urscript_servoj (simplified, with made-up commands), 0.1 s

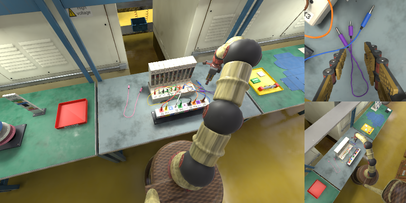R joints 37 42 15 73 -4 47 101, 603 -442 119, 1 -8 -100, 71 -70 6, 39. Torso joints 247. Base. Camera 45 169 924, 50 -12 -86, -23 -97 0
servoj([0.6377, 0.7267, 0.2671, 1.2732, -0.0734, 0.8152, 1.7564])
rq_move(179)
set_torso([0.247])
set_base([0.000, 0.000, 0.0000])

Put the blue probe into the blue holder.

servoj([0.6482, 0.7418, 0.2676, 1.2590, -0.0309, 0.7976, 1.4218])
set_base([0.000, 0.000, 0.0001])
